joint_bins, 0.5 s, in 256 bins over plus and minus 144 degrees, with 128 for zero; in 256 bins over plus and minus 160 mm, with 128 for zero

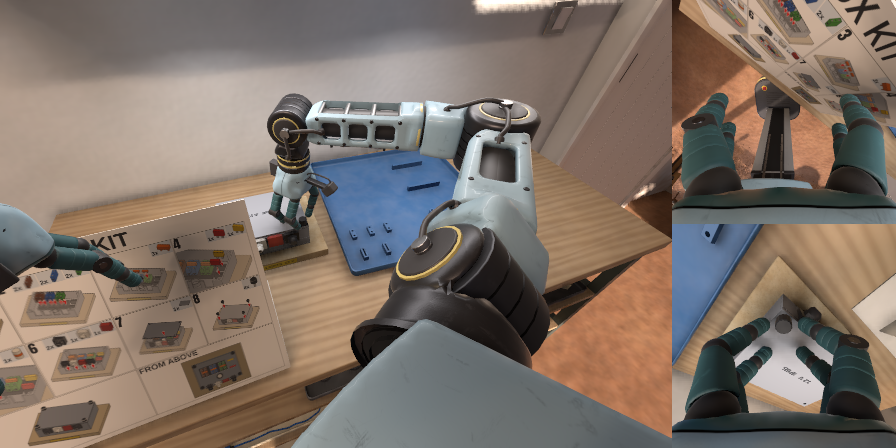R joints 41 91 -43 111 -92 83 109, 411 -431 98, 8 0 -100, -4 100 0, 28, tips 19 -22 131, 19 22 131, -19 22 131, -19 -22 131. L joints 114 6 -89 84 -66 96 -12, 409 -53 265, 0 0 -100, 0 -100 0, 112, tips 19 66 131, 19 -66 131, -19 -66 131, -19 66 131. Torso joints 691. Base. Head -59 45. Camera 95 -72 544, 36 -60 -71, -86 -51 0

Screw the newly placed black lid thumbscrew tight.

127 128 129 128 132 130 73 64 128 128 128 128 128 128 128 128 128 128 127 128 128 128 128 128 128 128 128 255 128 128 128 128 128 128 128 128 128 128 128 128 128 128 128 128 128 128
